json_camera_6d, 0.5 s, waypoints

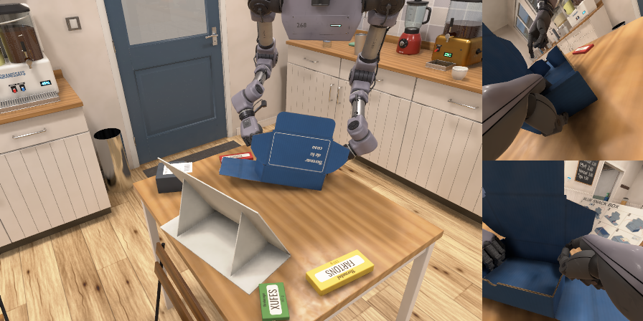R 91 -50 1407, 45 85 29, -13 39 -91, 0, tips 33 80 94, 27 111 121, 5 39 68, -11 36 63, -27 35 58. L 324 60 1420, -24 83 50, 97 22 10, 3, tips 15 -43 120, 22 -61 124, 5 -62 124, -12 -64 121, -32 -65 110. Base. Camera 810, -4 -86 -51
{"right": {"position": [0.091, -0.050, 1.407], "rotation": [0.886, -0.369, -0.282, -0.130, 0.386, -0.913], "gripper": 0.000, "thumb": [0.033, 0.080, 0.094], "index": [0.027, 0.111, 0.121], "middle": [0.005, 0.039, 0.068], "ring": [-0.011, 0.036, 0.063], "little": [-0.027, 0.035, 0.058]}, "left": {"position": [0.324, 0.060, 1.420], "rotation": [0.022, -0.506, 0.862, 0.970, 0.220, 0.105], "gripper": 0.003, "thumb": [0.015, -0.043, 0.120], "index": [0.022, -0.061, 0.124], "middle": [0.005, -0.062, 0.124], "ring": [-0.012, -0.064, 0.121], "little": [-0.032, -0.065, 0.110]}, "base": [0.000, 0.000, 0.000]}

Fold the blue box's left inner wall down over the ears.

{"right": {"position": [0.085, -0.044, 1.403], "rotation": [0.923, -0.384, -0.038, 0.064, 0.249, -0.966], "gripper": 0.000, "thumb": [0.033, 0.078, 0.094], "index": [0.026, 0.111, 0.121], "middle": [0.005, 0.040, 0.064], "ring": [-0.011, 0.038, 0.059], "little": [-0.027, 0.036, 0.055]}, "left": {"position": [0.324, 0.065, 1.425], "rotation": [0.016, -0.513, 0.858, 0.971, 0.214, 0.109], "gripper": 0.000, "thumb": [0.019, -0.063, 0.110], "index": [0.021, -0.047, 0.119], "middle": [0.005, -0.055, 0.121], "ring": [-0.012, -0.061, 0.120], "little": [-0.032, -0.063, 0.109]}, "base": [0.000, 0.000, 0.000]}
